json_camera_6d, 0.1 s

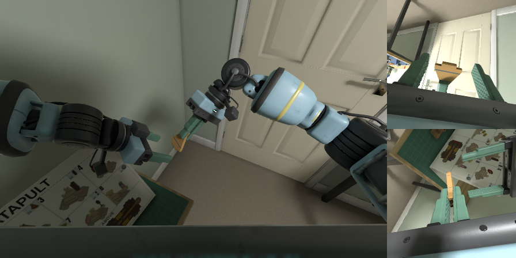R -22 16 493, -63 73 26, -61 -25 -75, 7. L -91 53 481, 58 27 77, -49 -64 60, 72. Base. Camera 642, 0 -68 -73
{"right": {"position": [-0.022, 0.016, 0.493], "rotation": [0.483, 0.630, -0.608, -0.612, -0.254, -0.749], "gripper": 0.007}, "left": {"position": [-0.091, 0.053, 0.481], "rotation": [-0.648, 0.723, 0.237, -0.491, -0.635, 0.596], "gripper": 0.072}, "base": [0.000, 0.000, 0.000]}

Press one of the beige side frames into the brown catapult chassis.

{"right": {"position": [-0.025, 0.012, 0.486], "rotation": [0.483, 0.630, -0.608, -0.612, -0.254, -0.749], "gripper": 0.000}, "left": {"position": [-0.106, 0.052, 0.467], "rotation": [-0.695, 0.714, 0.080, -0.558, -0.607, 0.566], "gripper": 0.072}, "base": [0.000, 0.000, 0.000]}
